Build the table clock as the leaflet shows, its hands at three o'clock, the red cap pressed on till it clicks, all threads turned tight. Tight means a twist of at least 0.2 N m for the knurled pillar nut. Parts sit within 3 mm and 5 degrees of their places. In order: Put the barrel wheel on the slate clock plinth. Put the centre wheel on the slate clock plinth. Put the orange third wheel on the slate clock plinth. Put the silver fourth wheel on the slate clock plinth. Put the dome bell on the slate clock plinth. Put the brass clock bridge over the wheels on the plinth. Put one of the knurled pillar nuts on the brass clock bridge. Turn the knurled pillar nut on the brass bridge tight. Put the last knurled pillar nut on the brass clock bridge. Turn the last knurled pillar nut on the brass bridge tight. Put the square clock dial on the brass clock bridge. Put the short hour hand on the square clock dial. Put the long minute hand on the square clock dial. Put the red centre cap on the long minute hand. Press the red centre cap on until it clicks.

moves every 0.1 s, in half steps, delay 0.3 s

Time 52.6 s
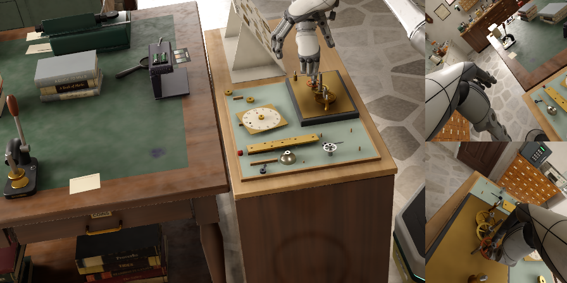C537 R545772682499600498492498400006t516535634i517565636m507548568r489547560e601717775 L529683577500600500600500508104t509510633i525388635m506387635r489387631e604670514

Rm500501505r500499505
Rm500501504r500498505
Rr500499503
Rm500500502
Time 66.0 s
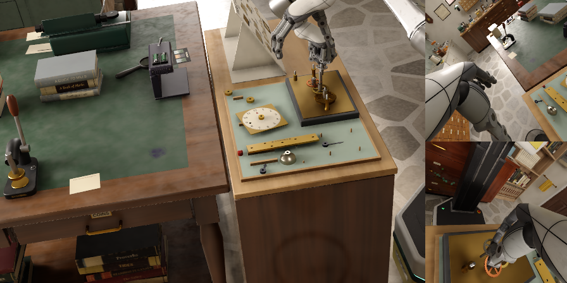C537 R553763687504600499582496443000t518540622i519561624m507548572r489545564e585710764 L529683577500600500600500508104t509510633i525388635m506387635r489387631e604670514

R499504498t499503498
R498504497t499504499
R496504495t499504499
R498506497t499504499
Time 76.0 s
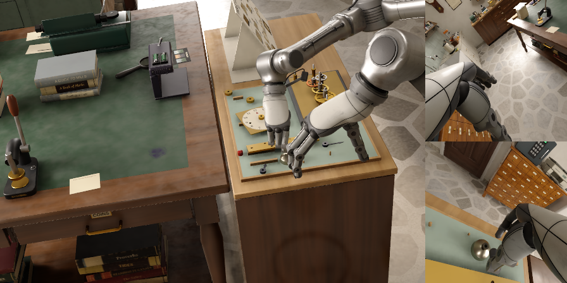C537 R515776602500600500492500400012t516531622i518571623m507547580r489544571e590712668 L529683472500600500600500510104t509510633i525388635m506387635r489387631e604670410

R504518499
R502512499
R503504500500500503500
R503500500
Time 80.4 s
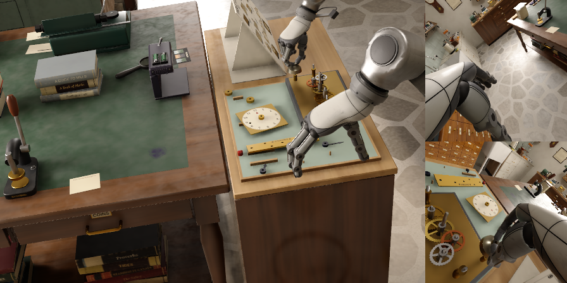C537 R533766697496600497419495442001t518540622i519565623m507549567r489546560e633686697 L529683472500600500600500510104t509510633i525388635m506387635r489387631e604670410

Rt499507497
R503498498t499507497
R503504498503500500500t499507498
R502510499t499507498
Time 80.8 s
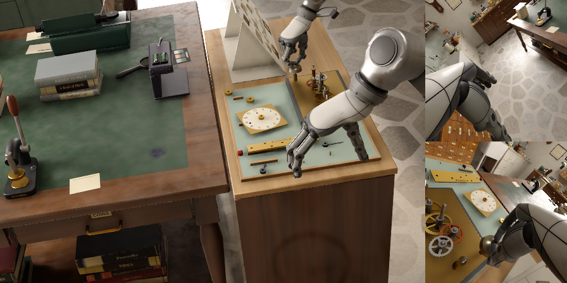C537 R533767698496600498418496443001t518540622i519565623m507549567r489546560e633686697 L529683472500600500600500510104t509510633i525388635m506387635r489387631e604670410

R500512497t499507498
R502514499t499507497
R502520499t499507497
R503526498t499507497
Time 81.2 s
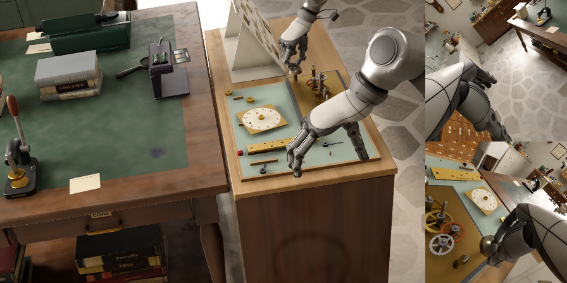C537 R533769698496600499418496443001t518540622i519565623m507549567r489546560e633688697 L529683472500600500600500510104t509510633i525388635m506387635r489387631e604670410

R503522498t499507497
R502514499t499507498
Rt499506498
Rt499506498
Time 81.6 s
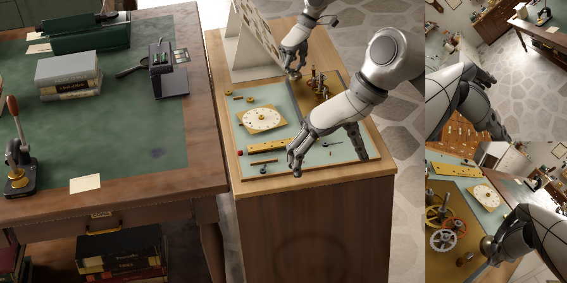C537 R533775698496600499418496443001t518540622i519565623m507549567r489546560e632692696 L529683472500600500600500510104t509510633i525388635m506387635r489387631e604670410

Rt499507498
Rt499507498
Rt499505498i501494498
Rt500502499i500498499
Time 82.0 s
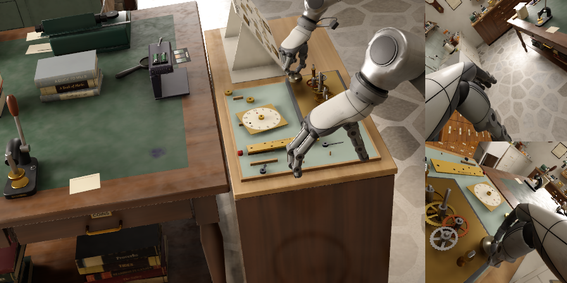C537 R532776698496600499418496443001t518540622i519565623m507549567r489546560e632692696 L529683472500600500600500510104t509510633i525388635m506387635r489387631e604670410

Rt500499500i500501500
hold
Rt500499500
R503498498t500499500i500501500
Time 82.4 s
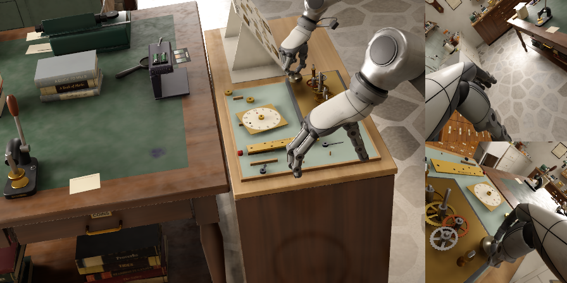C537 R532776698496600499418496443002t518539622i518566624m507549567r489546560e632692696 L529683472500600500600500510104t509510633i525388635m506387635r489387631e604670410

Rt500497500i500503500
Rt499492500i499506500m500499504r500499503
Rm500498507r500499506
Ri499502500m500498508r500499506
R502498499t500499500i500499500m500500507r500499506
Rm500500505r500499505
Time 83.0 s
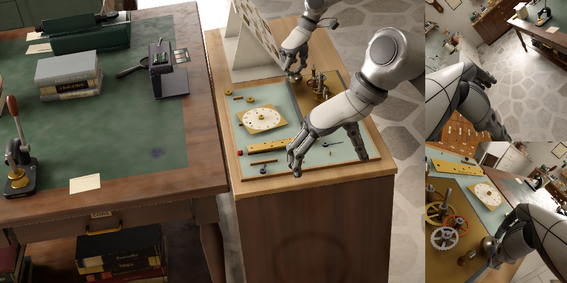C537 R533776698496600499418496443010t517533622i518571624m507548570r489546562e632692696 L529683472500600500600500510104t509510633i525388635m506387635r489387631e604670410

Rm500501504r500499504
Rr500499502
hold
hold
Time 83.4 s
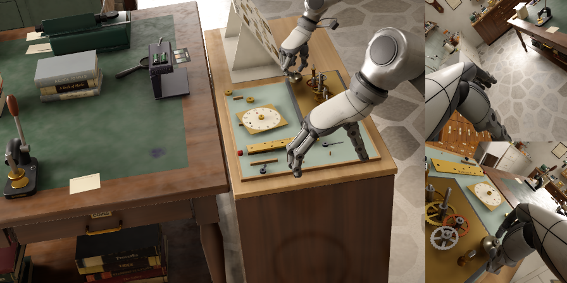C537 R532776698496600499418496443012t516531622i518571624m507547578r489544570e632693696 L529683472500600500600500510104t509510633i525388635m506387635r489387631e604670410

hold
R502484499
R502472499
R503468498
R503472498
hold
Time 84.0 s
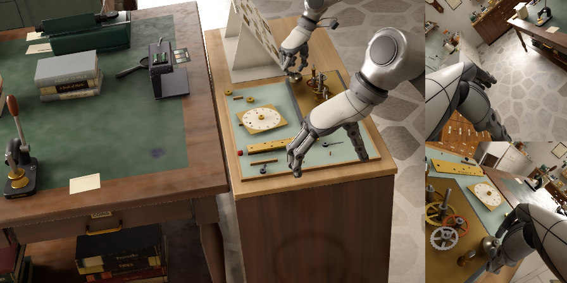C537 R532774698496600499418496443012t516531622i518571624m507547580r489543571e632691697 L528683472500600500600500510104t509510633i525388635m506387635r489387631e604670410

R503494498
hold
hold
hold
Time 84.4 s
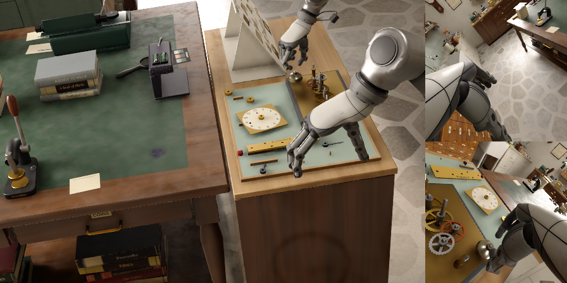C537 R533770698496600499418496443012t516531622i518571624m507547580r489543571e633688697 L529683472500600500600500510104t509510633i525388635m506387635r489387631e604670410

Rt499497504i500505505m500500505
Rt497486510i498517511m499504522
Rt494471512i504530512m498527546
Rt494467506i505532505m499554547
Rt496474500i507518500m500558529
Ri505510498m502535507
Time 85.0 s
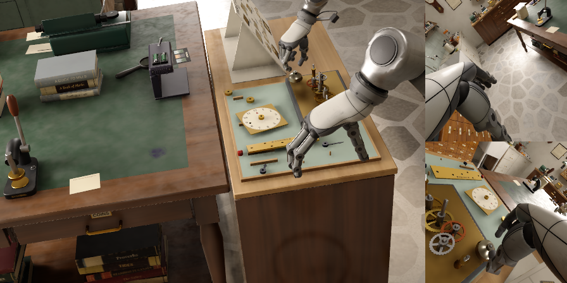C537 R533770698496600499418496443028t514522630i517584633m506548596r489543571e633688697 L529683472500600500600500510104t509510633i525388635m506387635r489387631e604670410

Rt499494499m502517500
hold
Ri501500500
R502496496t501504501i500498501m500497500
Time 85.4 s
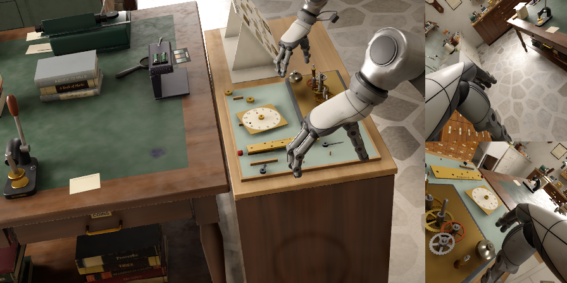C537 R533770698496600499418496443102t509491633i524612635m506608635r489543571e633688697 L529683472500600500600500510104t509510633i525388635m506387635r489387631e604670410

R498490477500490500500t501508501i500495501m500492500e488498497
R491486454500480500500t502510500i500491500m500490500
R484490432503474500500t502510500i500491499m500489500
R481498417501468502500t502510500m500489500
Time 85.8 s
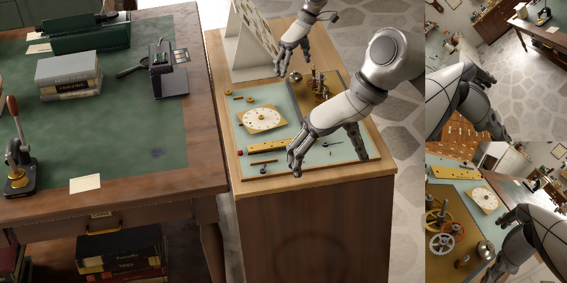C537 R532770697496600499419496442102t509492634i525611635m507611635r489543571e632688697 L529683472500600500600500510104t509510633i525388635m506387635r489387631e604670410

R482504411501466502500t502510500i500495499m500489500
R482508411501466502500t502510500i500493500m500494500
R482508411501466502500t501504500i500493500m500495500
R481506410500466503500t501503500i500494500m500496500e453532477
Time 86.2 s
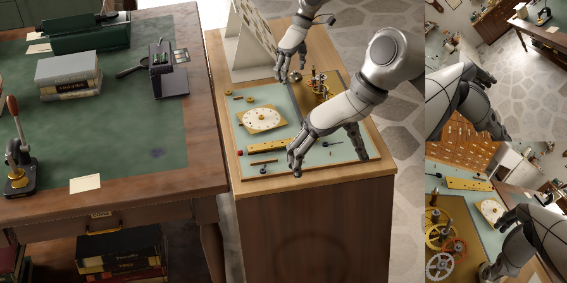C537 R528769681496600499433496425076t511505634i525600635m507596635r489543571e627692695 L529683472500600500600500510104t509510633i525388635m506387635r489387631e604670410

R479506411500466503500i500494500
R480506413500466503500t500510500i500495501m500496500r500500499
R482508411500466503500t500500501i500499500m500499500r500500501
R482508411500466503500t500499500i500499500r500500501
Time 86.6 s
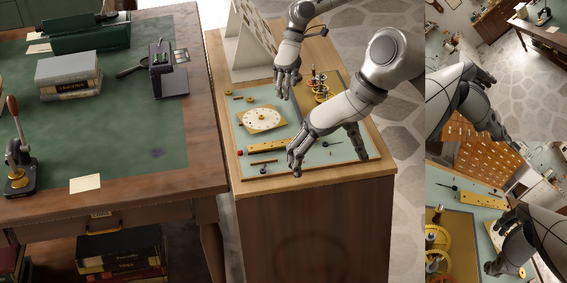C537 R524771662495600498455496411062t512512634i525592635m507589635r489543571e617699690 L529683472500600500600500510104t509510633i525388635m506387635r489387631e604670410

R480506413500466503500
R480506413501466502500
R480508413501466502500e438522449
R483508416500468503500e439518448
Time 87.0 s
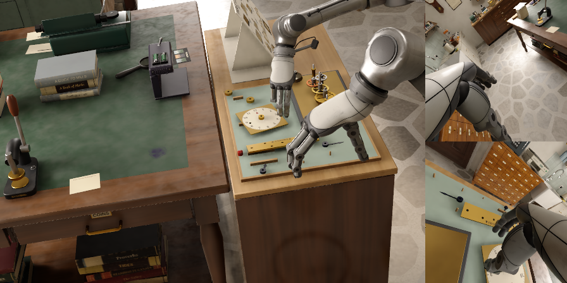C537 R519773642494600497481496402057t513514634i525588635m507588635r489543572e606707683 L529683472500600500600500510104t509510633i525388635m506387635r489387631e604670410

R485504426498472501500
R488502444498478501500
R496502471
R501500492
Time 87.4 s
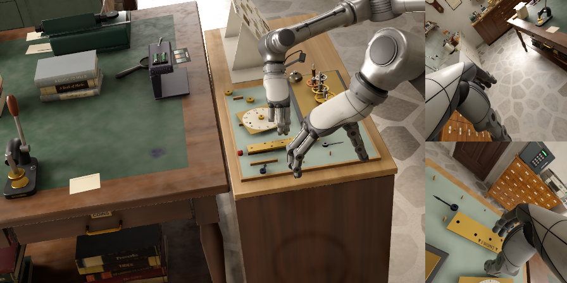C537 R514776624493600495506495400058t513514634i525588635m507588635r489543572e594711672 L528683472500600500600500510104t509510633i525388635m506387635r489387631e604670410

R504496499500500500500
hold
R503500500
R507516502
